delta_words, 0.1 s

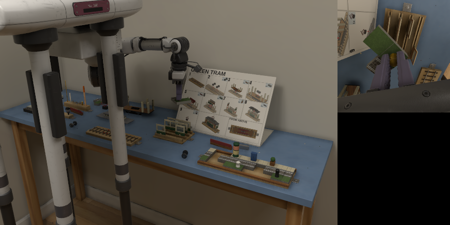R 36 475 1409, -1 100 0, -15 0 -99, 12. Base. Camera 655, -1 36 93, 100 2 0

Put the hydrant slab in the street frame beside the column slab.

R right 30 near 65 cw 11 close 12
